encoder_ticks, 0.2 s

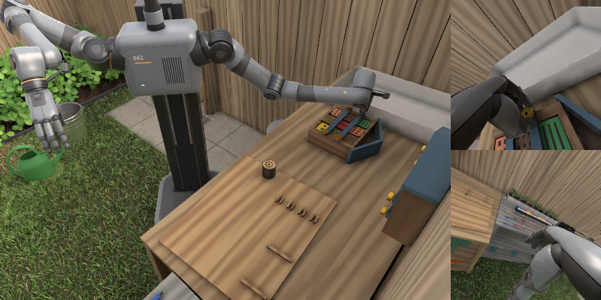R joints 51 126 -34 143 108 -46 28, 451 -261 354, 0 1 -100, 94 34 0, 96, tips 17 -13 122, 29 106 123, 6 107 125, -18 107 121. L joints -7 41 56 70 -9 -99 83, 98 817 100, 1 0 -100, 84 -54 1, 16, tips 17 -31 122, 25 -63 124, 6 -63 124, -13 -40 63. Torso joints 662. Base. Camera 1196 232 946, -73 -1 -68, 3 100 -5
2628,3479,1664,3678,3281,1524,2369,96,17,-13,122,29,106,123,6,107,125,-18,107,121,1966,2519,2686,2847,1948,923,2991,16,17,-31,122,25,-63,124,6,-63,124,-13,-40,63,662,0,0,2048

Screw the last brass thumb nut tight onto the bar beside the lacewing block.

2627,3476,1665,3677,3278,1523,2371,96,17,-13,122,29,106,124,6,107,125,-18,107,121,1874,2453,2706,2988,2042,1051,2765,1,19,-51,115,24,-51,121,6,-52,119,-13,-40,60,662,0,0,2048
